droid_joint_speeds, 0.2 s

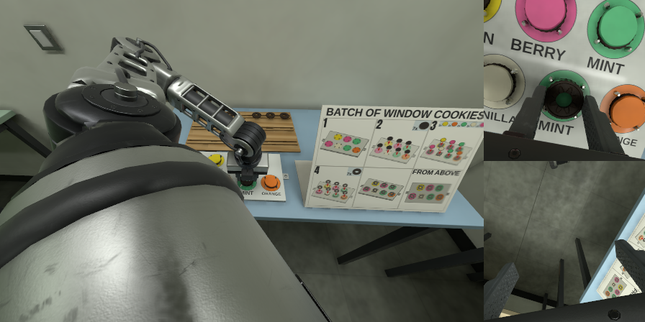R joints 111 42 -66 115 -56 115 -95, 305 -152 400, 0 0 -100, 0 100 0, 110. L joints 63 82 -99 138 -131 75 119, 268 321 39, 11 16 -98, 82 -58 0, 42. Torso joints 480. Base. Head 57 50. Camera 82 65 498, 35 54 -77, 84 -54 0

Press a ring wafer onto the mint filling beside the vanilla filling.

[0.00, 0.00, 0.00, 0.00, 0.00, 0.00, 0.00, 0.00, -0.03, -0.03, -0.01, -0.02, -0.03, -0.01, 0.03, 0.65, 0.000, 0.000, 0.000, 0.00, 0.00, 0.00]
